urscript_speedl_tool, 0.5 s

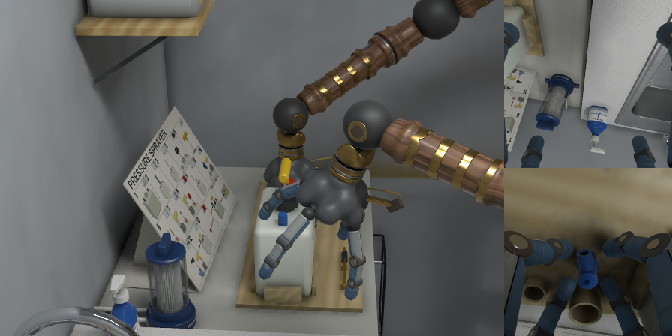R 70 1046 1758, 1 100 0, -65 0 -76, 56, tips 0 -38 179, 38 0 179, 0 37 179, -37 1 179. L 77 816 1272, -33 93 15, 66 34 -67, 195, tips 0 110 179, 110 0 179, 0 -110 179, -110 0 179. Base. Camera 1084, -1 45 89, 100 3 0

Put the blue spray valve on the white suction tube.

speedl(in_tool([0.000, 0.000, 0.012, 0.00, 0.00, 0.00]), a=5) # right
rq_move(189) # right
set_thumb([0.000, 0.005, 0.000]) # right
set_index([-0.009, 0.000, 0.000]) # right
set_middle([0.000, -0.008, 0.000]) # right
set_ring([0.010, 0.000, 0.000]) # right
speedl(in_tool([0.000, 0.000, 0.000, 0.00, 0.00, 0.00]), a=5) # left
rq_move(0) # left
set_thumb([0.000, 0.000, 0.000]) # left
set_index([0.000, 0.000, 0.000]) # left
set_middle([0.000, 0.000, 0.000]) # left
set_ring([0.000, 0.000, 0.000]) # left
set_base([0.000, 0.000, 0.000])
